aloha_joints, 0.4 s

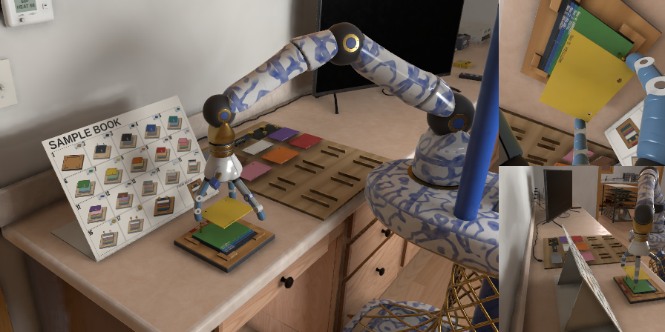R joints -40 52 21 70 -16 63 61, 409 453 841, -4 -1 -100, 100 1 -4, 142, tips 0 -112 126, 61 32 149, -62 32 149. Torso joints 478. Base. Camera -313 1235 1492, 57 -69 -45, -77 -64 1
[-0.702, 0.909, 0.358, 1.220, -0.283, 1.097, 1.059, 1.00, 0.000, -0.112, 0.126, 0.061, 0.032, 0.149, -0.062, 0.032, 0.149, 0.478, 0.000, 0.000, 0.000]

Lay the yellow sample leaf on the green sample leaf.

[-0.744, 0.970, 0.350, 1.140, -0.288, 1.105, 1.075, 0.96, 0.000, -0.112, 0.127, 0.047, 0.029, 0.151, -0.048, 0.029, 0.151, 0.478, 0.000, 0.000, 0.000]
